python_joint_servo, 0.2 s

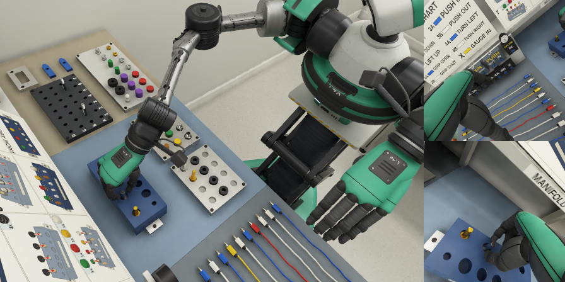R joints 93 32 -87 70 59 -58 46, 702 -156 73, 5 0 -100, 100 0 5, 9, tips 15 31 125, 16 63 125, 6 45 68, -10 41 62, -21 39 55. L joints 104 55 -61 116 76 -100 55, 475 181 296, 0 0 -100, -100 0 0, 96, tips 15 12 123, 21 -106 124, 4 -106 125, -13 -107 122, -28 -104 102. Torso joints 236. Base. Camera 814 157 727, -47 -37 -80, -74 66 13
right.servo_j([1.619, 0.558, -1.521, 1.221, 1.025, -1.019, 0.802])
right.gripper.move(0.009)
right.move_thumb(0.015, 0.031, 0.125)
right.move_index(0.016, 0.063, 0.125)
right.move_middle(0.006, 0.045, 0.068)
right.move_ring(-0.010, 0.041, 0.062)
right.move_little(-0.021, 0.039, 0.055)
left.servo_j([1.810, 0.964, -1.063, 2.029, 1.321, -1.745, 0.965])
left.gripper.move(0.096)
left.move_thumb(0.015, 0.012, 0.123)
left.move_index(0.021, -0.106, 0.124)
left.move_middle(0.004, -0.106, 0.125)
left.move_ring(-0.013, -0.107, 0.122)
left.move_little(-0.028, -0.104, 0.102)
torso.move(0.236)
base.move(0.000, 0.000, 0.000)

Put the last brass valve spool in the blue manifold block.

right.servo_j([1.626, 0.557, -1.527, 1.221, 1.031, -1.019, 0.802])
right.move_thumb(0.015, 0.030, 0.125)
right.move_index(0.015, 0.063, 0.125)
right.move_middle(0.006, 0.044, 0.072)
right.move_ring(-0.010, 0.041, 0.063)
right.move_little(-0.021, 0.040, 0.058)
left.servo_j([1.809, 0.965, -1.063, 2.029, 1.321, -1.745, 0.965])
